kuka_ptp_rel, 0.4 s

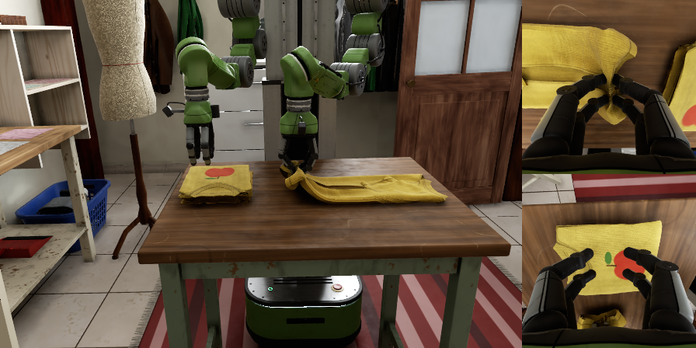R joints 15 -33 84 57 126 139 -68, 433 -291 876, 0 0 -100, -100 0 0, 42, tips 18 -29 146, 18 29 147, -18 29 147, -18 -29 146. L joints -32 -2 54 56 129 137 -110, 466 -42 848, 1 -1 -100, 0 -100 1, 3, tips 18 9 147, 18 -9 146, -18 -6 147, -18 12 147. Torso joints 690. Base. Camera 1450 -105 1182, -94 -3 -33, -2 100 -3

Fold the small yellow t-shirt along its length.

R: GRIP(41.9)
L: PTP_REL {A1 3.05, A2 -3.99, A3 6.10, A4 1.51, A5 -1.24, A6 4.66, A7 -5.70}
L: GRIP(0.0)
